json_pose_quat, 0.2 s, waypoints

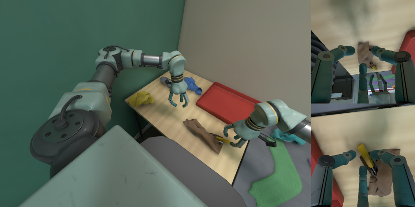R 494 -125 58, 0 0 -100, -77 64 0, 34, tips 0 -25 147, 22 13 147, -22 12 146. L 474 187 125, -2 -32 -95, 96 26 -11, 39, tips 0 28 147, 24 -14 146, -24 -14 146. Base. Camera 86 50 591, 49 41 -77, 64 -77 0
{"right": {"position": [0.494, -0.125, 0.058], "rotation": [0.001, 0.427, -0.904, 0.000], "gripper": 0.034, "thumb": [0.000, -0.025, 0.147], "index": [0.022, 0.013, 0.147], "middle": [-0.022, 0.012, 0.146]}, "left": {"position": [0.474, 0.187, 0.125], "rotation": [0.088, 0.593, 0.789, -0.134], "gripper": 0.039, "thumb": [0.000, 0.028, 0.147], "index": [0.024, -0.014, 0.146], "middle": [-0.024, -0.014, 0.146]}, "base": [0.000, 0.000, 0.000]}

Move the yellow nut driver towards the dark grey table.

{"right": {"position": [0.496, -0.120, 0.046], "rotation": [-0.003, 0.427, -0.904, -0.005], "gripper": 0.033}, "left": {"position": [0.473, 0.186, 0.124], "gripper": 0.040, "thumb": [0.000, 0.028, 0.146], "index": [0.025, -0.014, 0.147], "middle": [-0.025, -0.014, 0.147]}}
